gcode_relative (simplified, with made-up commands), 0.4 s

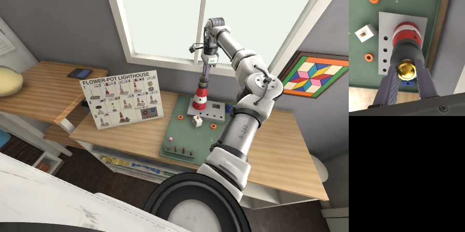R 894 67 280, 0 -1 -100, 91 42 0, 25. Base. Camera 242 24 697, 60 20 -78, 32 -95 0

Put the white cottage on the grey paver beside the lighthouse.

G91 G1 X-0.2 Y-0.1 Z1.0 A0.0 B0.0 C0.0 S36.4
